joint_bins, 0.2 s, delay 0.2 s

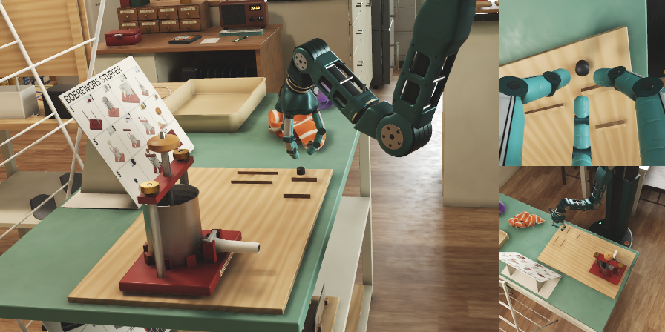R joints 13 12 116 -11 -90 -166, 466 -115 74, 0 0 -100, -85 52 0, 30, tips 0 -23 152, 20 12 153, -20 11 153. Torso joints 641. Base. Camera -261 1348 629, 48 -81 -34, -87 -48 -8

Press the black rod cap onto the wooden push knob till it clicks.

127 124 120 127 140 131 52 128 128 128 128 128 128 128 128 128 128 128 128 128
